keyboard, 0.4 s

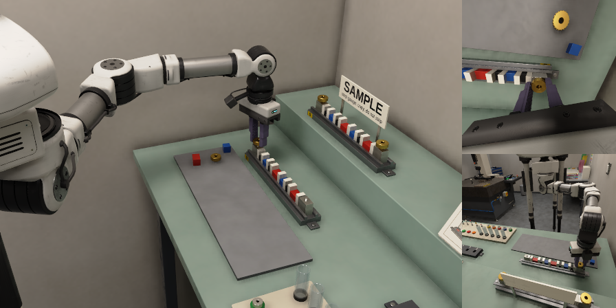R 82 683 1202, 2 100 1, -64 0 77, 26. Base. Camera 751, 1 52 85, 100 -1 0

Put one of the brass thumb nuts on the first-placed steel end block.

> z15
